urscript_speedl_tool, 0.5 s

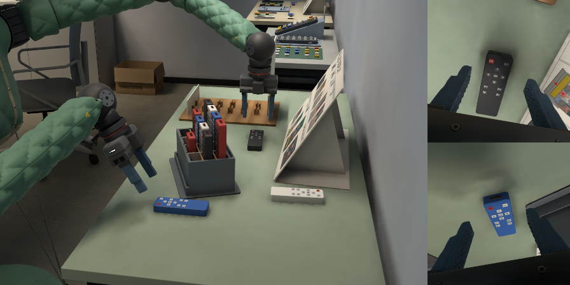R -158 543 1056, 49 87 -8, 17 0 98, 68. L 135 539 1486, 0 100 0, 99 0 -14, 68. Base. Camera 617, 0 39 92, 100 0 0

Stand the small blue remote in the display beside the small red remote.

speedl(in_tool([-0.003, -0.002, 0.078, 0.00, 0.00, 0.00]), a=5) # right
rq_move(97) # right
speedl(in_tool([0.000, 0.000, 0.000, 0.00, 0.00, 0.00]), a=5) # left
rq_move(97) # left
set_base([0.000, 0.000, 0.000])
